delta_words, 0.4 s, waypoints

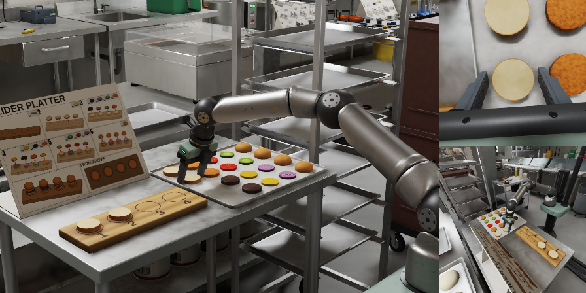R -86 705 1797, -24 94 25, 72 0 69, 66. Camera 725, 0 32 95, 100 0 0

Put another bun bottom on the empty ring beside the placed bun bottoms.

R up 3 close 15
